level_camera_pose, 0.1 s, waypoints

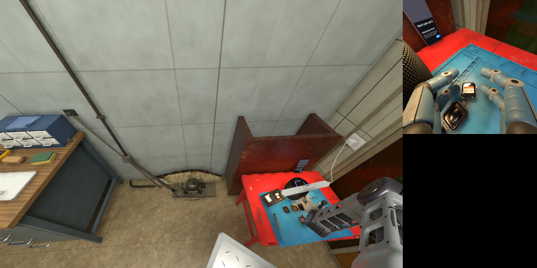R 711 919 294, 58 57 58, 70 0 -71, 38, tips 18 -27 147, 18 27 146, -18 27 146, -18 -28 147. Base. Camera 965, 0 71 71, 100 0 0
R678730324558557558570500429038t500500500i500500500m500500500r500500500 B500500500

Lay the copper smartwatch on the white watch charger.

R678731324558558557570500429038t500501500
